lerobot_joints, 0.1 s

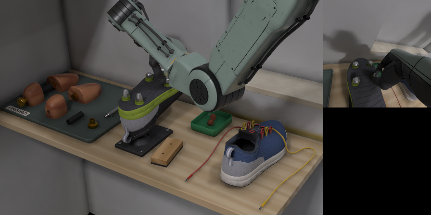R joints 20 27 82 -40 -110 101, 564 -317 974, 13 -11 -98, -67 -75 0, 3, tips 18 40 148, 21 72 150, 8 54 76, -13 52 67. Torso joints 754. Camera -183 850 1647, 48 -73 -49, -85 -53 -4
{"j1.pos": 19.7, "j2.pos": 26.9, "j3.pos": 81.9, "j4.pos": -40.3, "j5.pos": -110.2, "j6.pos": 101.4, "grip.pos": 3, "thumb_x.pos": 18.0, "thumb_y.pos": 40.3, "thumb_z.pos": 148.1, "index_x.pos": 21.2, "index_y.pos": 71.7, "index_z.pos": 149.9, "middle_x.pos": 8.1, "middle_y.pos": 53.5, "middle_z.pos": 75.7, "ring_x.pos": -13.5, "ring_y.pos": 51.6, "ring_z.pos": 67.2, "t1.pos": 754.4}

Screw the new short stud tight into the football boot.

{"j1.pos": 19.8, "j2.pos": 27.2, "j3.pos": 81.7, "j4.pos": -40.2, "j5.pos": -110.3, "j6.pos": 101.0, "grip.pos": 0, "thumb_x.pos": 23.1, "thumb_y.pos": 56.2, "thumb_z.pos": 143.1, "index_x.pos": 23.5, "index_y.pos": 56.6, "index_z.pos": 144.9, "middle_x.pos": 8.1, "middle_y.pos": 53.5, "middle_z.pos": 75.6, "ring_x.pos": -13.5, "ring_y.pos": 52.1, "ring_z.pos": 67.3, "t1.pos": 754.5}
